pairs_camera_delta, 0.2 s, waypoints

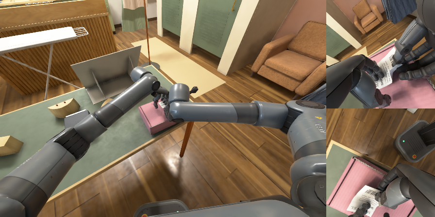R 39 1 680, -29 -23 93, 20 94 29, 0, tips 17 41 122, 24 51 124, 6 49 123, -13 48 121. L -11 -25 718, -6 73 68, -78 40 -49, 44, tips 17 -15 123, 26 -74 124, 6 -77 124, -15 -78 121. Base. Head -7 49. Camera 621, 0 -65 -76

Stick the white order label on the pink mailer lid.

R: position x=+0 y=-2 z=+1 rotation rx=-0.1 ry=-0.1 rz=-0.1 thumb thumb_x=+0 thumb_y=-4 thumb_z=+0 index index_x=+0 index_y=+3 index_z=+0 middle middle_x=+0 middle_y=+3 middle_z=+1 ring ring_x=+0 ring_y=+3 ring_z=+0 | L: position x=-1 y=+9 z=+8 rotation rx=-1.0 ry=-0.7 rz=+0.7 grip=+6 thumb thumb_x=+0 thumb_y=+0 thumb_z=+0 index index_x=+1 index_y=-9 index_z=+2 middle middle_x=+0 middle_y=-4 middle_z=+1 ring ring_x=+0 ring_y=+0 ring_z=+0 | base forward=+0 left=+0 turn_left=+0.0
